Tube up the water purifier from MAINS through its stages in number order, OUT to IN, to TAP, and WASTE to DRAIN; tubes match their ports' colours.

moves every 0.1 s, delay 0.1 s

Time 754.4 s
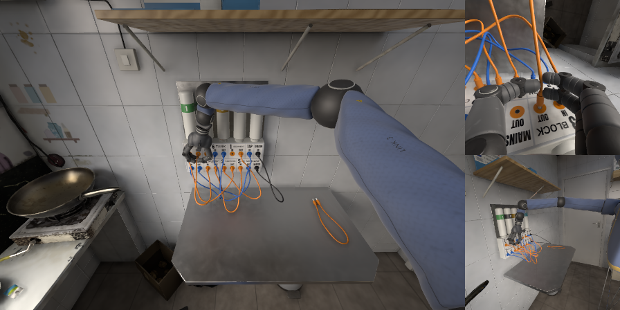C531 R451623435472595514404472498002t500485659i515508661m485511660e565532360 E507531

R499500502
R499499502t500503498i500497498m500498499
R499499503t500504498
R499498503i500496498
Rt500504498m500497499
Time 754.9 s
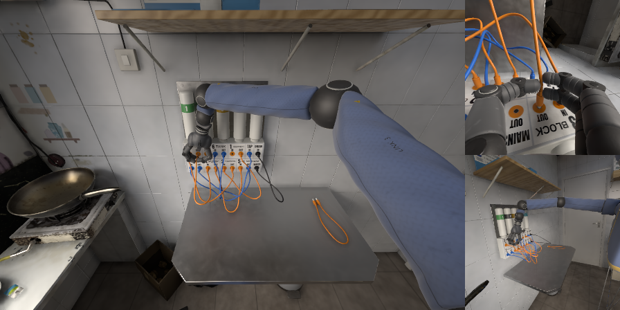C531 R451624436472595514404472498002t500485659i515508660m485511660e564532361 E507531

Rt500504498
hold
hold
R500502503
R499504503
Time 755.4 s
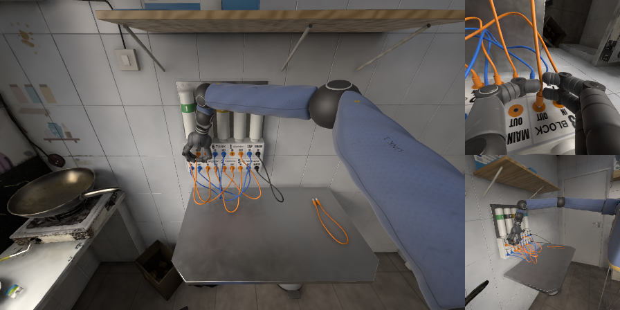C531 R451623437472595514404472498001t500485659i515508660m485510660e563532361 E507531

R499500503
R500497504
R500498506
R500501506
R500501507t500504498
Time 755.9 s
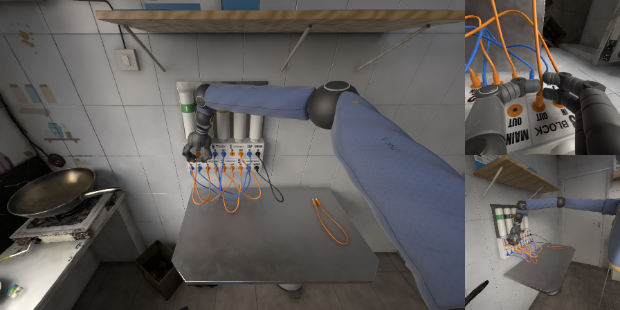C531 R451624438472595514404472497001t500486659i515508660m485510659e562533361 E507531

R501500507
R501499507
hold
hold
hold
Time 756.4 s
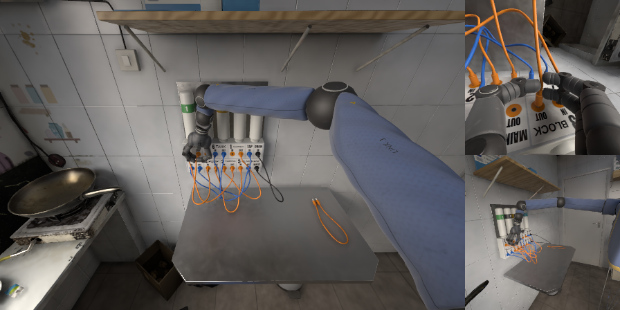C531 R450624439472595514404472497001t500486659i515508660m485510659e562533362 E507531

hold
R502499504
R502499503
Rt500502499i500499499m500499500
R501499503t500499499i500504499m500503500
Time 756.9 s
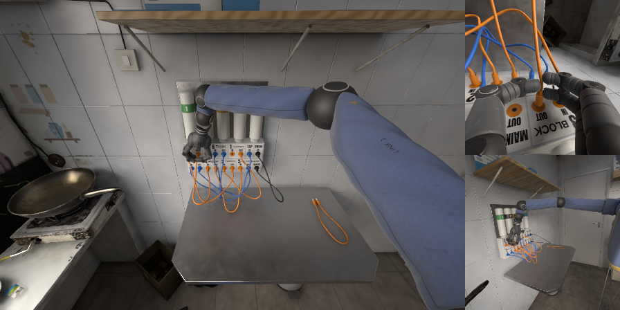C531 R451624439472595514404472497001t500486659i515508660m485511659e562533361 E507531

Rt500497500i500507500m500505501
Rt500497500i500507500m500505501
Ri500506500m500503500
Ri500502500
hold
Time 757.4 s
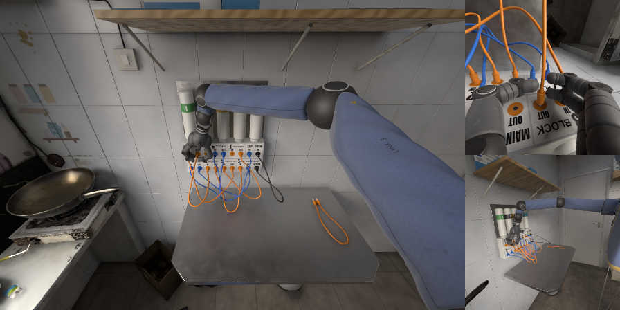C531 R451624439472595514404472498011t500483658i515517660m485517660e562533360 E507531

R499498498500500499500m500499500
R500499498503497494500
R500499497506494488500
R500498495508491482500e462475493
R500497495510490480500e455471491
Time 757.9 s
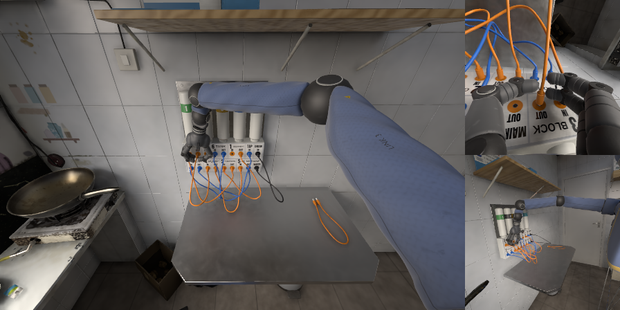C531 R452624438482597518402483490011t500482659i515516660m485516660e557529360 E507531

R500498495509488480500e456476490
R502499496508485481500e461483491
R502500498506482483500
R502501499504481486500m500501500
R502502499502483489500i500499499
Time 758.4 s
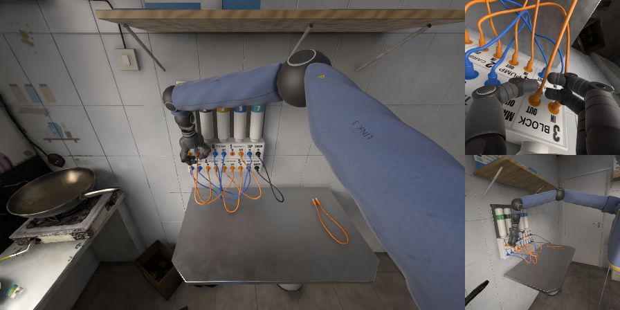C531 R453623438506595530408517464011t500482659i515517661m485515659e539516355 E507531

R502502499501488492500m500502501
R502502499500493495500i500498499
hold
Ri500497499m500503502
hold
